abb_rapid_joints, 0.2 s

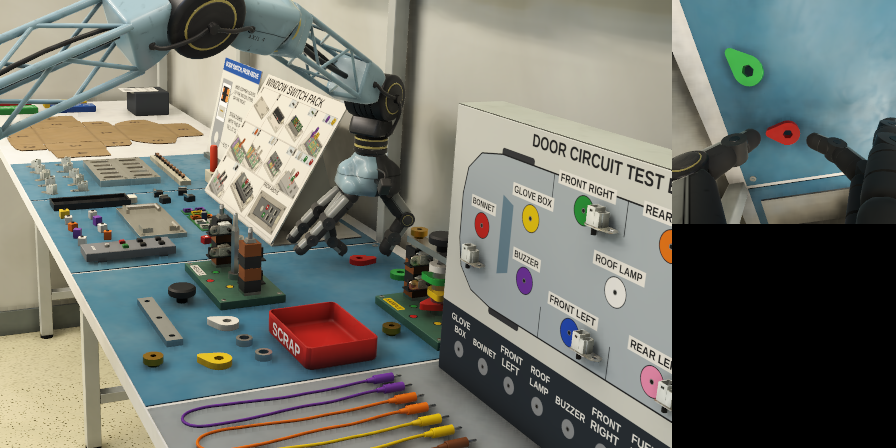R joints 8 61 31 62 -29 65 -138, 916 99 30, -2 0 -100, -94 34 2, 59, tips 0 -42 168, 30 121 160, 0 40 170, -30 124 157. Torso joints 449. Base. Camera -37 -1268 564, 52 80 -28, 84 -54 4
MoveAbsJ [8.3,61.5,31.1,61.6,-29.4,65.4,-138.3], vmax, fine, tool0;
g_MoveTo 59.0;
Set_thumb [0.0,-42.5,168.1];
Set_index [30.3,121.4,159.9];
Set_middle [0.0,39.8,169.7];
Set_ring [-30.3,124.2,157.0];
Set_torso [449.4];
Set_base [0.0,0.0,0.0];

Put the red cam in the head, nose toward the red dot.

MoveAbsJ [8.2,62.3,30.9,61.8,-29.8,64.3,-138.5], vmax, fine, tool0;
g_MoveTo 53.1;
Set_thumb [0.0,-40.4,163.0];
Set_index [30.3,124.4,157.0];
Set_middle [0.0,35.7,162.1];
Set_ring [-30.3,124.3,156.9];
Set_base [0.1,0.0,0.0];
